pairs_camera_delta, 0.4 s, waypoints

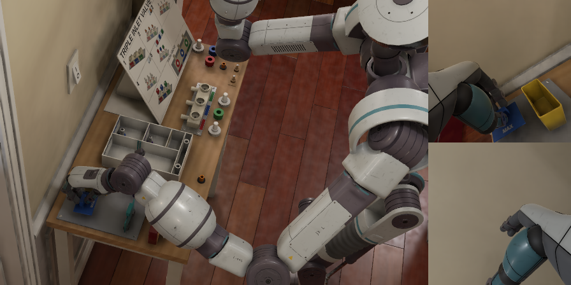R -165 -458 1775, -75 51 -41, -65 -68 34, 119, tips 21 -14 152, 30 130 154, 6 130 155. L -370 154 2013, -24 57 78, 94 33 4, 8, tips 21 -44 153, 33 -73 155, 9 -72 155. Camera 1775, 12 -62 -78

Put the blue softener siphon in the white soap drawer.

R: thumb thumb_x=+0 thumb_y=+0 thumb_z=+0 | L: position x=+10 y=-42 z=-33 rotation rx=-0.3 ry=+0.0 rz=+0.6 grip=-8 thumb thumb_x=+1 thumb_y=-12 thumb_z=-4 index index_x=-1 index_y=+6 index_z=-2 middle middle_x=+0 middle_y=+6 middle_z=-3
